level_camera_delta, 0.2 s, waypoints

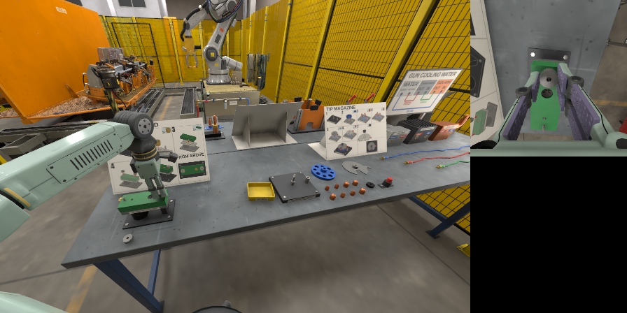R -266 413 388, 0 100 0, 29 0 -96, 25. Base. Camera 533, 0 57 82, 100 0 0

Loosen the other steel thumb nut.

R500500500500437500494 B500500500
